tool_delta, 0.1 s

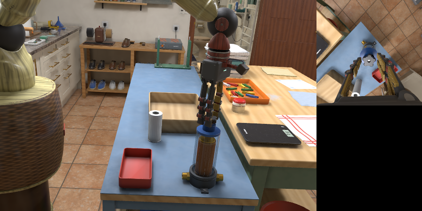R 180 354 816, 0 100 -1, -64 0 -77, 54. Base. Camera 597, 2 37 93, 100 -5 0

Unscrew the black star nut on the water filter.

R498501500500500554500
